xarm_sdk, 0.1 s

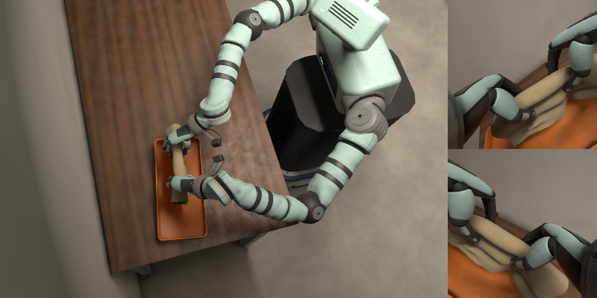R 690 179 121, 15 32 -94, 98 -15 11, 15, tips 12 23 105, 18 50 105, 3 51 105. L 700 259 122, 5 -35 -93, -98 14 -11, 16, tips 13 -21 105, 18 -49 105, 3 -49 106. Base. Camera 747 565 1234, -17 -31 -93, -97 24 9
right.set_servo_cartesian([690.1, 179.4, 121.3, 173.3, -19.6, 83.8])
right.set_gripper_position(162)
right.move_thumb(12.2, 22.6, 104.9)
right.move_index(17.7, 50.1, 104.9)
right.move_middle(3.1, 51.0, 105.5)
left.set_servo_cartesian([700.4, 259.1, 121.8, -173.4, -19.9, -100.3])
left.set_gripper_position(164)
left.move_thumb(13.0, -20.7, 104.7)
left.move_index(18.2, -48.9, 105.5)
left.move_middle(3.4, -48.7, 106.2)
base.move(0.0, 0.0, 0.0)

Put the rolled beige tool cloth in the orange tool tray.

right.set_servo_cartesian([690.1, 179.4, 121.7, 173.3, -19.6, 83.8])
right.set_gripper_position(121)
right.move_thumb(12.5, 25.8, 104.0)
right.move_index(17.7, 49.8, 104.8)
right.move_middle(3.2, 48.3, 104.6)
left.set_servo_cartesian([700.3, 259.2, 122.0, -173.4, -19.9, -100.3])
left.set_gripper_position(123)
left.move_thumb(12.6, -22.7, 104.2)
left.move_index(18.2, -48.5, 105.4)
left.move_middle(3.6, -47.3, 105.4)
base.move(3.6, 5.5, 0.0)
